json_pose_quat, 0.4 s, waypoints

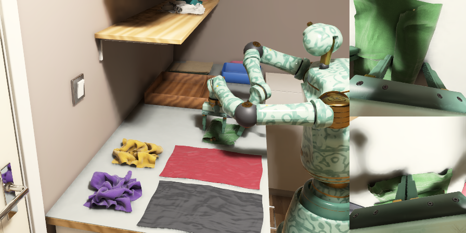R 442 21 18, 32 0 -95, 14 99 5, 2. L 560 8 17, 0 0 -100, 99 -10 0, 76. Base. Camera 466 1579 740, 16 -91 -39, -98 -19 3
{"right": {"position": [0.442, 0.021, 0.018], "rotation": [0.164, 0.072, 0.984, 0.014], "gripper": 0.002}, "left": {"position": [0.560, 0.008, 0.017], "rotation": [0.001, -0.742, -0.670, -0.001], "gripper": 0.076}, "base": [0.000, 0.000, 0.000]}

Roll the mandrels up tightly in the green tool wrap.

{"left": {"position": [0.563, 0.009, 0.016], "rotation": [0.000, -0.741, -0.672, -0.003], "gripper": 0.070}}
